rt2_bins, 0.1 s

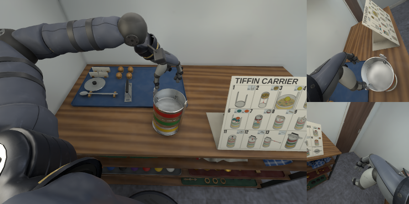R 208 -550 323, 35 -1 -94, 80 -52 30, 26, tips 15 26 124, 24 67 125, 6 67 125, -10 40 66, -21 39 59. L 473 183 223, 0 -2 -100, -85 52 -1, 70, tips 15 -5 124, 24 -89 125, 6 -92 125, -10 -40 66, -21 -39 60. Head 30 49. Camera 118 38 543, 57 33 -75, 50 -87 0

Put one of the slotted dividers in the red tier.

0 128 128 128 128 128 128 186 128 128 128 128 128 128 128 128 128 128 128 128 128 128 128 139 144 127 128 128 136 132 128 126 128 128 130 128 128 130 128 128 128 128 128 128 128 128 128
